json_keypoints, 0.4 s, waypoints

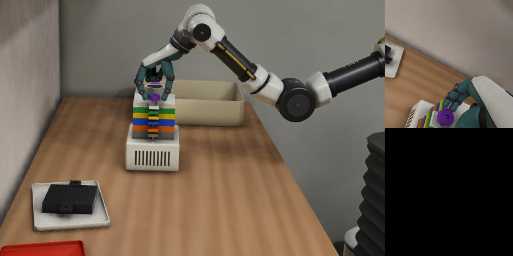R 667 -316 207, 0 1 -100, 92 -39 0, 33, tips 15 23 124, 24 71 126, 6 71 125, -9 40 66, -21 39 59. Base. Camera 948 1258 623, -23 -93 -30, -97 22 5
{"arm": {"points": [666.2, -317.8, 327.0, 642.2, -306.1, 207.1, 691.0, -326.5, 207.0], "thumb": [15.3, 23.1, 124.2], "index": [23.5, 70.8, 125.6], "middle": [6.4, 71.1, 124.9], "ring": [-9.4, 39.8, 65.6], "little": [-21.4, 38.6, 59.2]}, "base": [0.0, 0.0, 0.000]}

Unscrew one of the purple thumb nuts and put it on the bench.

{"arm": {"points": [666.7, -316.3, 327.4, 659.8, -295.0, 207.5, 674.3, -336.7, 207.3], "thumb": [15.3, 27.1, 124.2], "index": [23.5, 64.8, 125.6], "middle": [6.4, 67.1, 124.9], "ring": [-9.4, 39.9, 65.8], "little": [-21.1, 38.7, 58.8]}, "base": [-0.7, -0.3, 0.000]}
